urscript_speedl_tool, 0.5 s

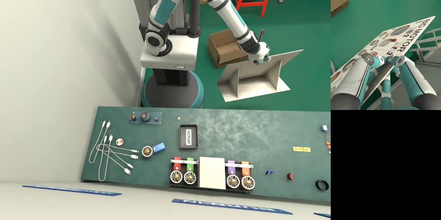R 447 865 652, 59 78 18, 18 9 -98, 11, tips 0 -11 145, 10 -2 147, 8 14 147, -7 12 148, -11 -4 147. Base. Camera 1681, -12 92 38, 99 13 0

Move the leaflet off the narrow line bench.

speedl(in_tool([-0.056, 0.008, 0.072, 0.00, 0.00, 0.00]), a=5)
rq_move(255)
set_thumb([0.000, 0.000, 0.000])
set_index([0.000, 0.000, 0.000])
set_middle([0.000, 0.000, 0.000])
set_ring([0.000, 0.000, 0.000])
set_little([0.000, 0.000, 0.000])
set_base([0.000, 0.000, 0.000])
